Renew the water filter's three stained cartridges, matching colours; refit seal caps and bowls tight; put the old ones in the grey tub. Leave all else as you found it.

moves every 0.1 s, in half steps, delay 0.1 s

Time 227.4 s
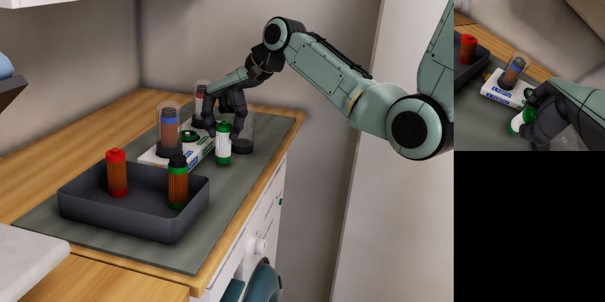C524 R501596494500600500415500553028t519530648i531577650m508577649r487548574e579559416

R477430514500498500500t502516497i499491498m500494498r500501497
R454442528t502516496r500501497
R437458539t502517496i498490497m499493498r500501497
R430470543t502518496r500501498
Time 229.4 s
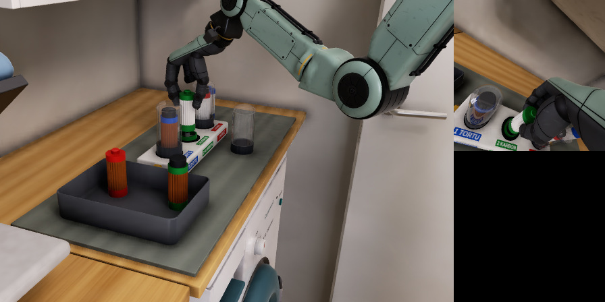C524 R478583508500600500415500552027t519530649i531577650m508577649r487552568e561550434

R500510500
R500510500
R500510500
R500508500
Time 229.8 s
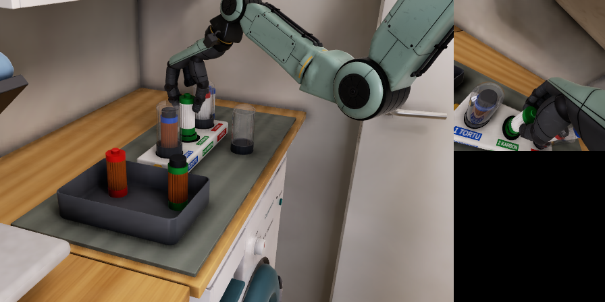C524 R478586508500600500415500552027t519530649i531577650m508577649r487552568e561551434

R500508500
R500508500
R500510500
R500510500
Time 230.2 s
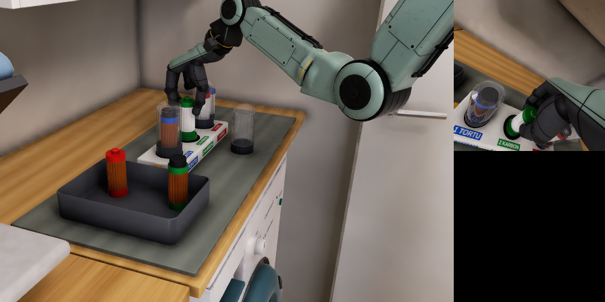C524 R478588508500600500415500552027t519530649i531577650m508577649r487552568e562551434

R500510500
R500506500
hold
hold
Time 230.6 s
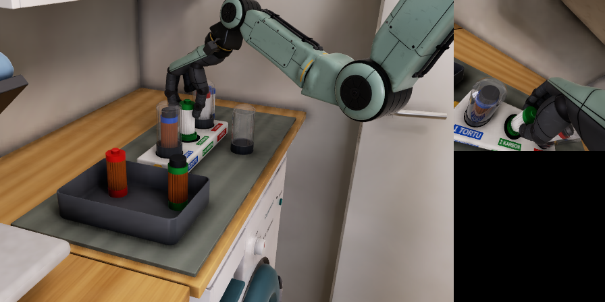C524 R478589508500600500415500552027t519530649i531577650m508577649r487552568e562551433

Rt502514497i499492498m500495499
Rt501505499i500497499m500498499
Rt500499500i500501500m500501500
hold
Ri500501500m500501500
Rt500499500i500501500m500501500
Rt500497500i500503500m500503500
Rt500494500i499508500m500508500r500499503
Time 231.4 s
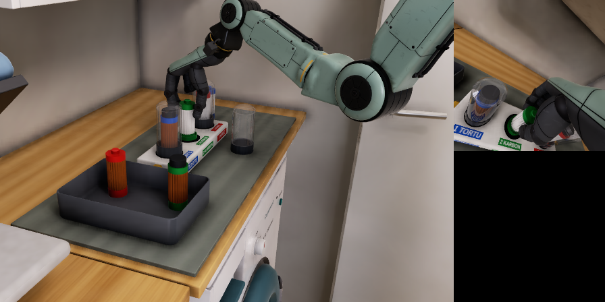C524 R478589508500600500415500552032t519528649i531579650m508579649r487552568e562551433

Rt500493500i499510500m500510500r500499506
Rt501496500r500499506
Rt501499500r500499506
Rr500498505
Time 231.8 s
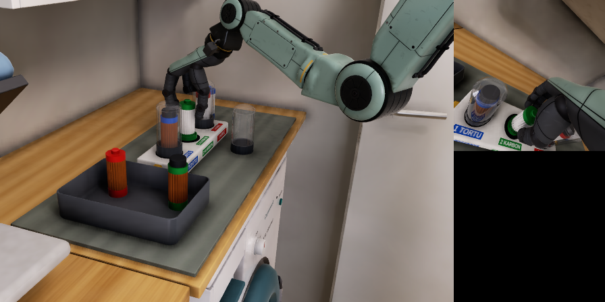C524 R478589508500600500415500552049t519522649i530590650m508589650r487550574e562551433

Rt500501500r500498505
hold
R500498500
hold
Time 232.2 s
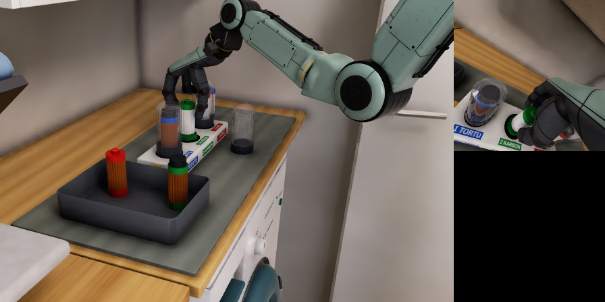C524 R478589508500600500415500552048t520522649i530590650m508590650r487548579e562551433

R500494500
R500480500
R500460497
R500432494500498500500
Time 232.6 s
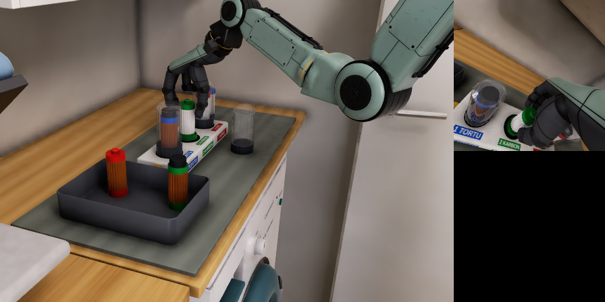C524 R478587508500600500415500552048t520523649i530590650m508590650r487548580e562551434

R500410483500496500500
R501420452499494499500
R502444419499494499500
R503474397499492499500
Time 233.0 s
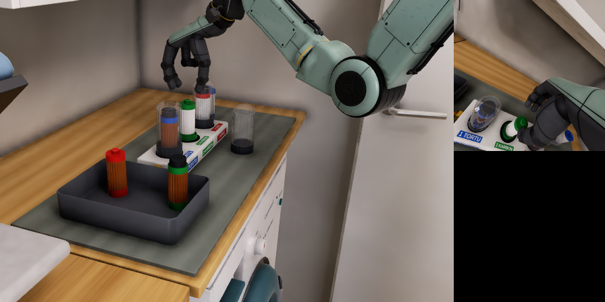C524 R478571503499600501413499550048t520523649i530590650m508590650r487548580e560550434

R503494388499492499500
R504504387499492499500
R504506387499492499500
R503506388499494499500
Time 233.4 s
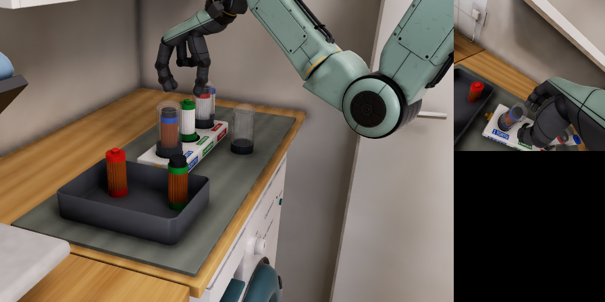C524 R479567480499600501411499545048t520523649i530590650m508590650r487548580e564555423

R501506387497494500500
R501510387497492500500
R504518393499492499500
R504540415499492499500
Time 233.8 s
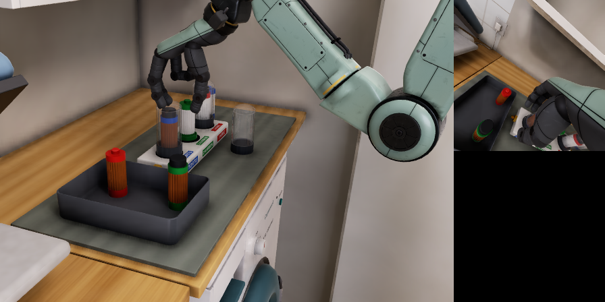C524 R479569456499600501409499541048t520523649i530590650m508590650r487548580e571559411

R502558442497494500500
R500554469497496500500
R500538489
R500520497
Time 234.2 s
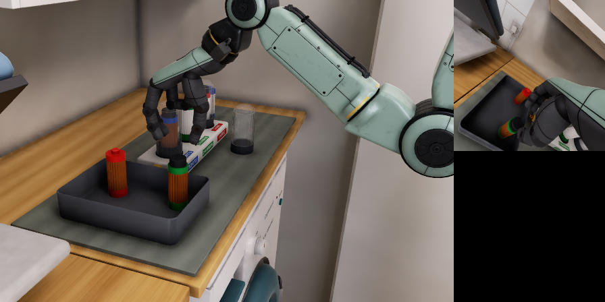C524 R479579442500600501407500537048t520523649i530590650m508590650r487548580e579561405

hold
R500500500500498500500
hold
hold
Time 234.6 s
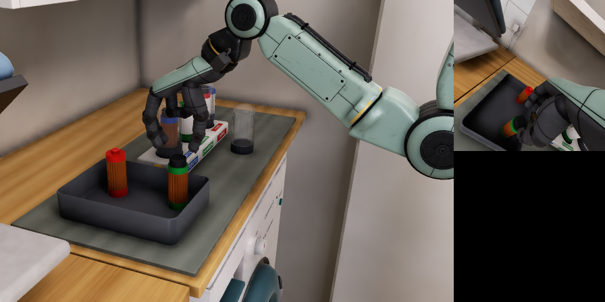C524 R479581441500600500407500536048t520523649i530590650m508590650r487548580e581561404

R499508501t500502500i500497500m500499501
R500518500t500501500i500498500
R501526501t500506499i500496499m500498499r500500499
R501528501t500501500m500498500r499500500
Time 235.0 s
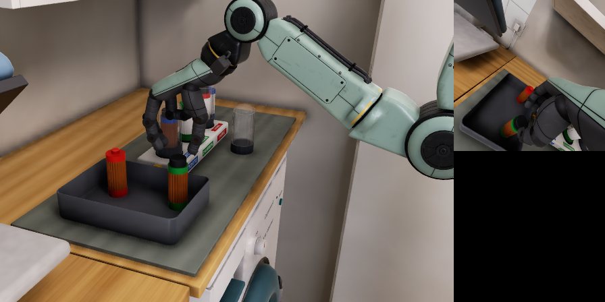C524 R479583442500600500407500536046t520524649i530588650m508589650r487548580e581561404

R500522500t500502500m500498500
R501514499t500508499i500496500m500495499r500501498
Rt500501500i500500501m500499500r501500500
R500502500
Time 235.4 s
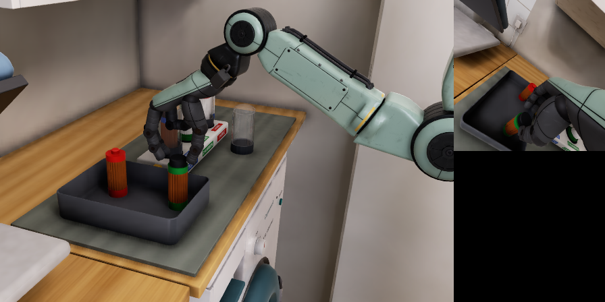C524 R479588442500600500407500536038t520528648i530585650m508586650r486548579e583561403

hold
hold
Rt500501500i500497499m500498500
Rt500504500i500493500m500495500
Rm500495500
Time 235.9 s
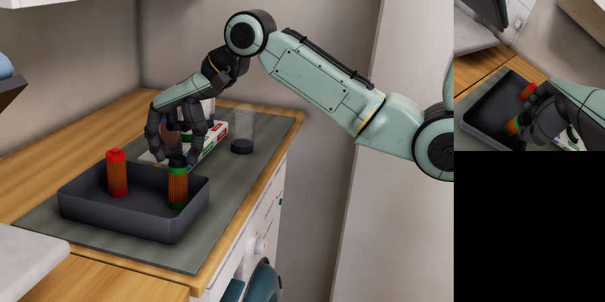C524 R479588442500600500407500536037t520528649i530583650m508585650r487548579e583561403

Rt500504500i500495500m500495500
Rt500504500i500494500m500495500
Rt500504500i500494500m500495500
Rt500499500i500499500m500495500
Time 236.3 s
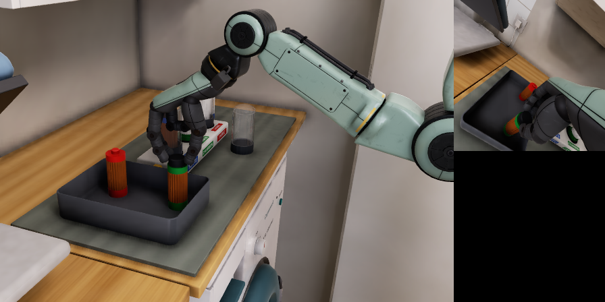C524 R479588442500600500407500536027t520532649i531577651m508578650r487548579e583561403

Ri500500499m500495500
Rt500502500i500498499m500499500
Rt501509499i500494499m500499499r500500499
Rt501513497i499493498m500498498r500500497
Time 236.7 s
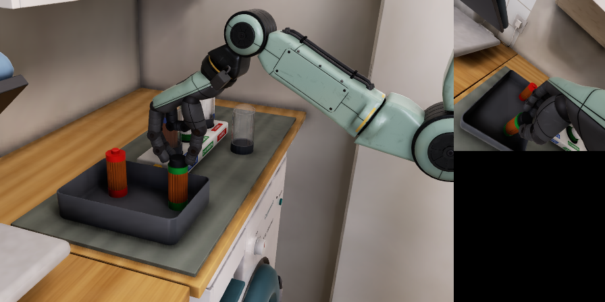C524 R479588442500600500407500536026t519530649i531576650m508575650r487548579e583561403

Rm500496498r500500496
R500498500i499493498r500500496
R500488500t501510498r500500497
R500474500r500500497
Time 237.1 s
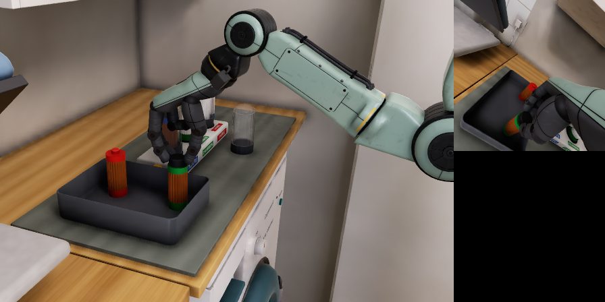C524 R479588442500600500407500536024t519532649i531575650m508575650r487548575e583561403

R499454504500502500500t501511498r500500497
R500438514500504500500r500501497
R498434541500506500500t502512497i499493498r500501497
R498442569499506499500t502514497i498492498m500495498r500501497
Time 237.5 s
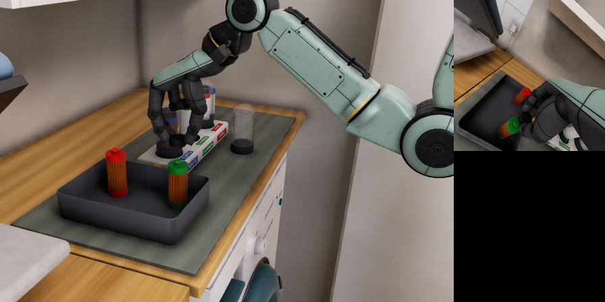C524 R479577444500600500407499538024t519532649i531575650m508575650r487549571e579561405

R497462592499506499500i498491498r499501498
R496482605500508500500r499501498
R496490607500508500500r500502499
R497490606500506500500
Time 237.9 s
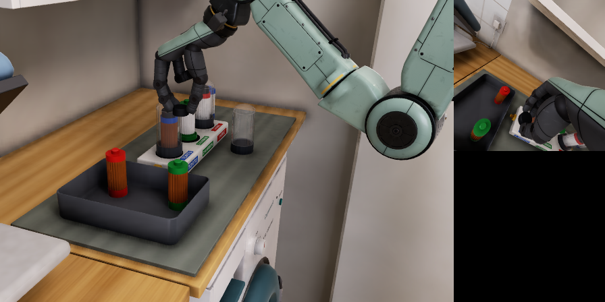C524 R479570467500600499410500543023t519532649i531575651m508575649r486551568e568557417

R497492606503506500500
R496492607503508500500
R497494609501508501500
R497496606501508501500
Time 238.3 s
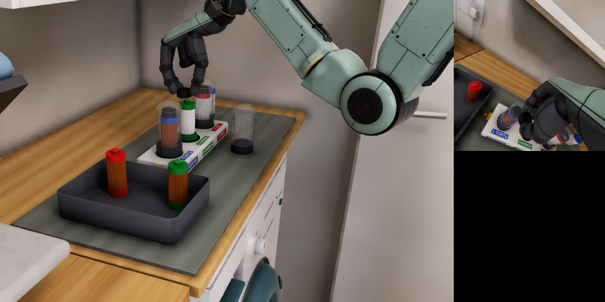C524 R478568488500600499412500547023t519532649i531575651m508574649r487552568e562554426

R499510593503508500500
R499522576503506500500
R498530547503504500500
R498528518
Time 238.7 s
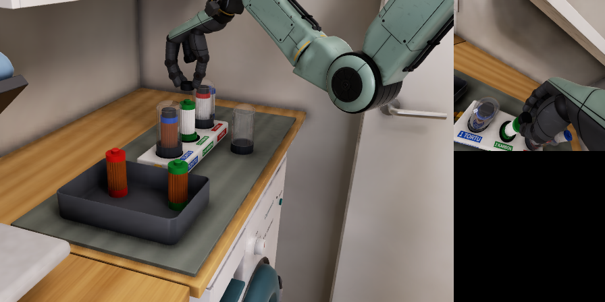C524 R478571507500600499414500551023t519532649i531575651m508574649r487552568e559549437

R500518503501502501500
hold
hold
R499502499
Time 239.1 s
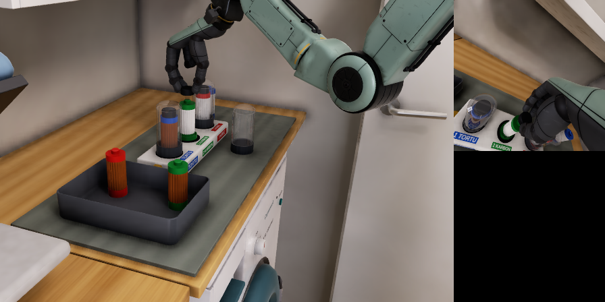C524 R478574508500600500415500552023t519532649i531575651m508574649r487552568e559549437

hold
R500504500
R499508501
R500510500t503514497i499491497
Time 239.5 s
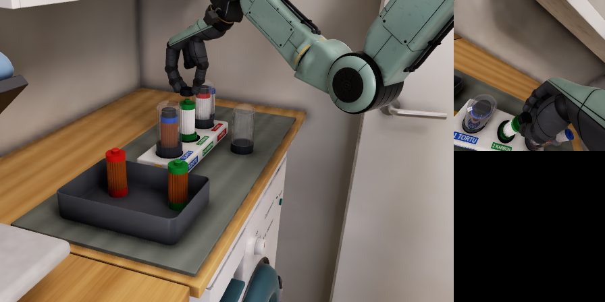C524 R478575509500600500415500552023t519532649i531575651m508574649r487552568e559549437

R500510500
R500510500
R500508500
R500508500
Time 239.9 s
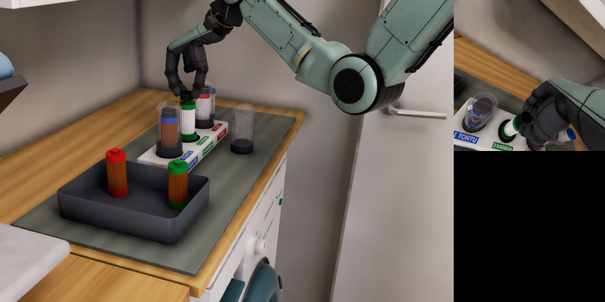C524 R478577509500600500415500552023t520532649i531574650m508574649r487552568e559549436

R500508500
R500510500
R500510500
R500510500
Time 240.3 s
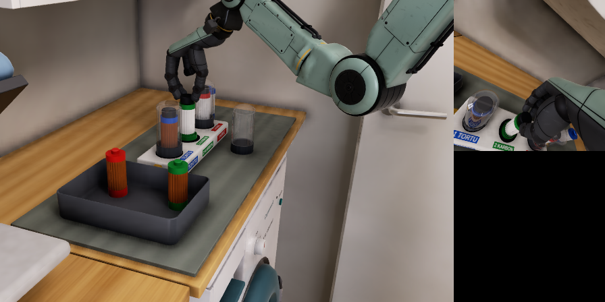C524 R478579509500600500415500552023t520532649i531574650m508574649r487552568e560549436

R500508500m500497499
R500506500
hold
hold
R499500501
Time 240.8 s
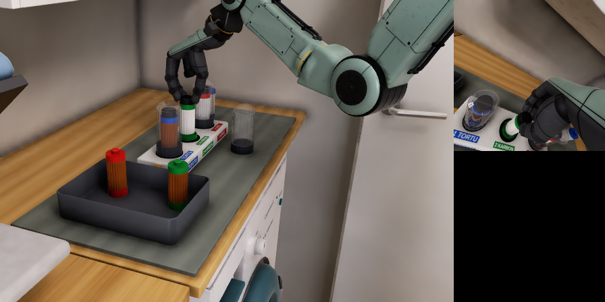C524 R478580509499600500415500552023t520532649i531574650m508574649r487552568e560550436

hold
hold
R500502500
R500500500
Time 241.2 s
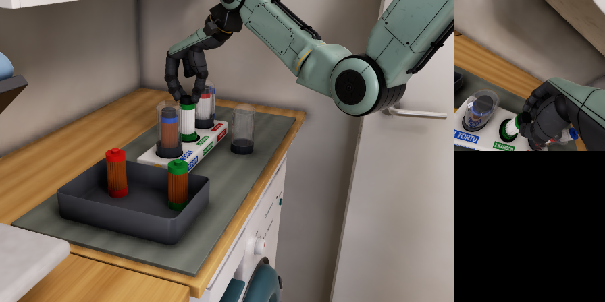C524 R478580509500600500415500552023t520532649i531574650m508574650r487552568e560550436

hold
hold
hold
Rt502510498i498493498m500498499
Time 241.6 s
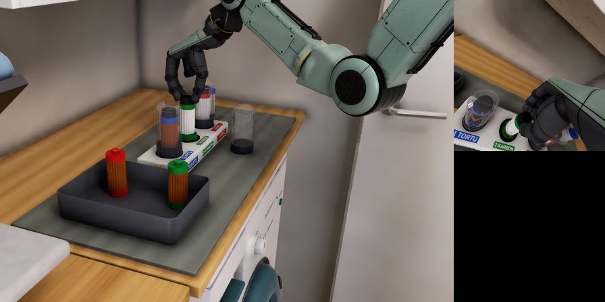C524 R478580509500600500415500552023t520532649i531574650m508574650r487552568e560550436

R500504500t501503500i500498500m500499500
R500506500t500499500i500501500m500501500
hold
Ri500501500m500501500
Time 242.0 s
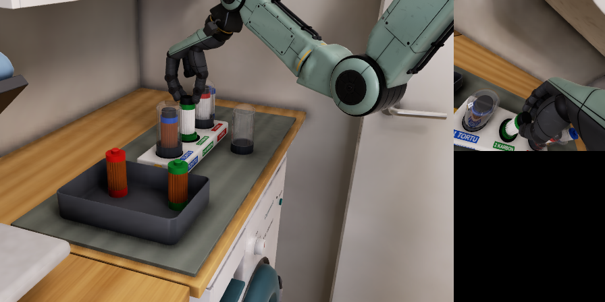C524 R478580509499600500415500552025t519530649i532575651m508575650r487552568e560550436

Rt500499500i500501500m500501500
Rt500497500i500504500m500504500
Rt500494499i500509499m500508500r500498504
Rt500492499i500511499m500511500r500499506
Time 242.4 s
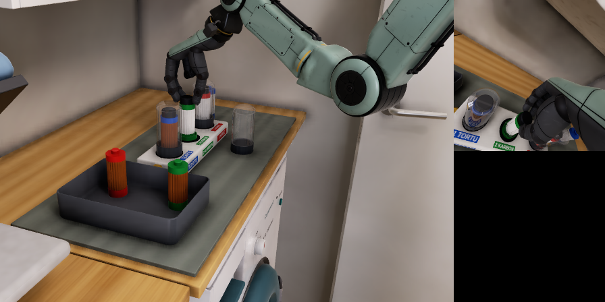C524 R478580509500600500415500552029t519529649i531577651m508577650r487552568e560550436

Rt500491500i499511500m500511500r500499506
Rt500491500i499510500m500511500r500499506
Rt500491500i500510500m500511500r500499505
Rt500493500i500508500m500509500r500499504
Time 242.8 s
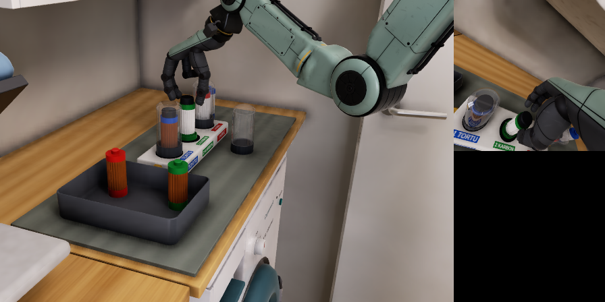C524 R478580509500600500415500552054t519518649i531591650m508591650r487550575e560550435

Rt500496500i500505500
Rt500499500
Rr500500501
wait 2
R500498500
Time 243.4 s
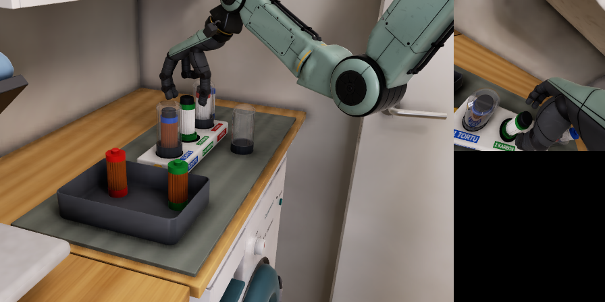C524 R478580509500600500415500552069t519512648i531599650m509600650r487549580e560550435

hold
R500494500
R500482500
R506466500501496499500
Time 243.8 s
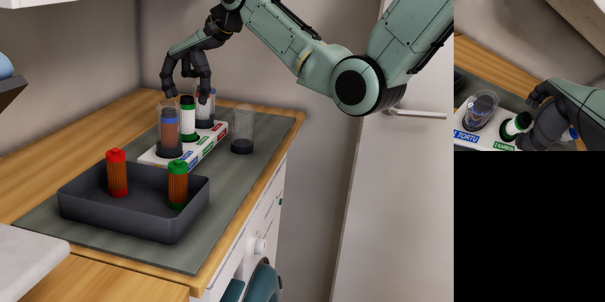C524 R478579509500600500415500552069t519512648i531599650m509600650r487549580e560550436

R523452503501486499500
R544450508500476500500
R569478514497472500500
R586508517497470500500
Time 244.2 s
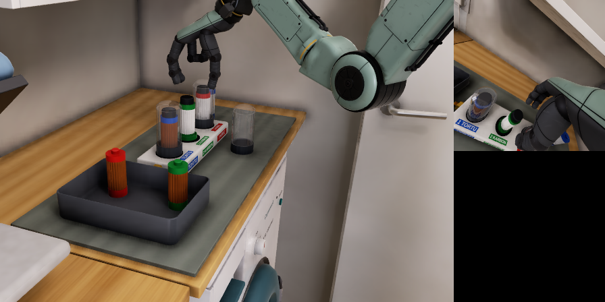C524 R484570510500600501409499541069t519512648i531600650m508600650r487549580e561549439

R593520518499468499500
R592522517499470499500
R582526515499472499500
R568528512499476499500
